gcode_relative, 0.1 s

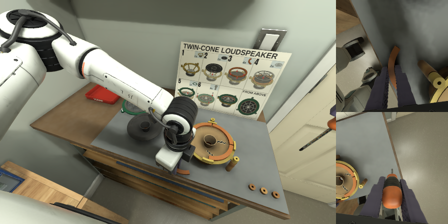R 416 -286 292, 0 0 -100, -48 -88 0, 29. L 326 45 29, -1 0 -100, 95 -32 -1, 14. Base. Head 15 45. Camera 149 21 476, 68 18 -71, 26 -97 0

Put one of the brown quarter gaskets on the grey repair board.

T1 G91 G1 X0.0 Y0.0 Z0.0 A0.0 B0.0 C0.0 S19.1
T2 G91 G1 X0.0 Y0.3 Z-0.5 A0.0 B0.0 C0.0 S8.0
